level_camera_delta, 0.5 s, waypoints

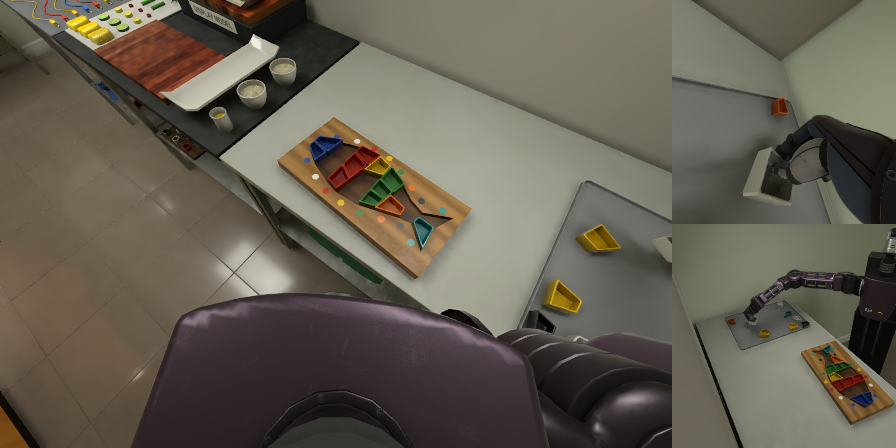R 711 434 140, 1 96 -28, 99 -5 -11, 0, tips 13 33 104, 20 43 106, 6 45 105, -8 34 49, -18 33 44. Base. Camera 504, 0 91 41, 100 0 0

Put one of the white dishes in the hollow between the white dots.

R466488559500463499500t502517493i497491497m499492496r500500499l500501499 B500500500
